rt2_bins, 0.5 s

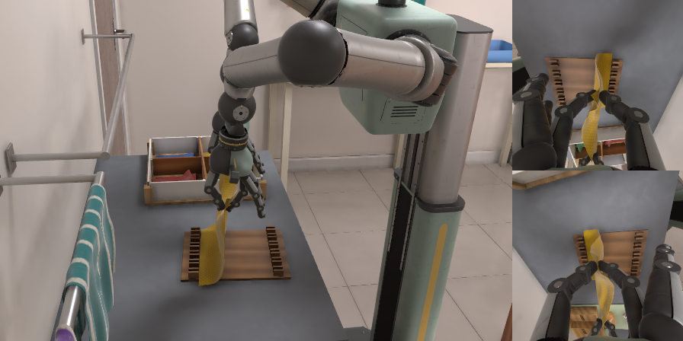R 422 -36 205, 10 5 -99, -99 10 -10, 0, tips 0 -9 145, 23 89 140, 0 5 148, -23 89 140. L 442 158 201, 8 -6 -99, 99 -11 9, 0, tips 0 11 146, 23 -78 145, 0 -6 149, -23 -79 145. Base. Camera 552 1204 800, -15 -89 -44, -99 15 3

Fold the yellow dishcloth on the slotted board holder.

0 103 130 117 126 129 128 255 128 128 128 128 128 128 128 128 128 128 128 128 103 130 118 129 129 128 255 128 128 128 128 128 128 128 128 128 128 128 128 128 128 128
